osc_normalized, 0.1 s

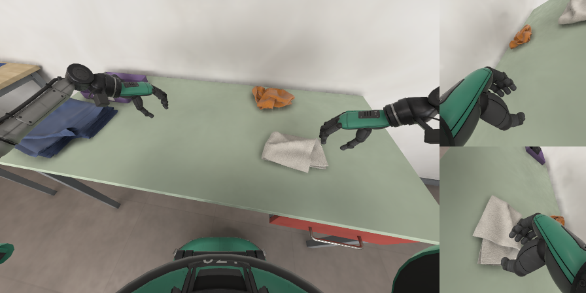R 431 -375 912, 0 0 -100, 49 87 0, 42, tips 15 18 124, 21 75 125, 4 75 125, -12 76 122, -27 77 109. L 578 235 929, 14 -21 -97, -56 79 -25, 47, tips 15 -16 124, 21 -78 126, 4 -78 125, -12 -79 121, -28 -80 109. Base. Head 0 46. Camera 133 0 1288, 60 0 -80, 0 -100 0

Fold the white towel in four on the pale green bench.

[-0.026, 0.042, -0.014, 0.025, -0.018, -0.049, 0.33, 0.000, 0.000, 0.000, 0.000, 0.000, 0.000, 0.000, 0.000, 0.000, 0.000, 0.000, 0.000, 0.000, 0.000, 0.000, 0.000, 0.000, 0.000, 0.000, 0.000, 0.000, 0.03, 0.000, 0.000, 0.000, 0.000, 0.000, 0.000, 0.000, 0.000, 0.000, 0.000, 0.000, 0.000, 0.000, 0.000, 0.000, 0.000, 0.000, 0.000, 0.000, 0.000]
